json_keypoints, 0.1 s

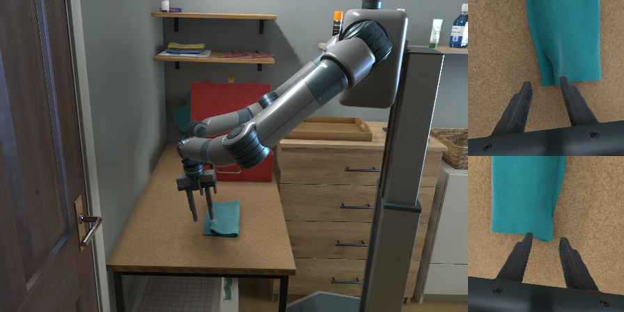R 597 -3 848, -17 -3 -99, 97 20 -17, 44. L 553 208 847, -17 -4 -98, -97 -19 17, 47. Base. Camera 167 1453 1548, 21 -92 -34, -97 -23 2
{"right": {"points": [616.5, 0.8, 966.2, 565.5, -9.3, 853.3, 627.5, 3.5, 842.5]}, "left": {"points": [573.7, 212.0, 965.1, 520.8, 201.2, 852.8, 585.7, 214.0, 841.1]}, "base": [0.0, 0.0, 0.000]}

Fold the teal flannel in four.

{"right": {"points": [611.8, -0.4, 968.1, 561.6, -9.8, 854.9, 623.8, 1.9, 844.5]}, "left": {"points": [568.8, 210.9, 961.9, 515.9, 200.1, 849.6, 580.7, 212.9, 837.9]}}
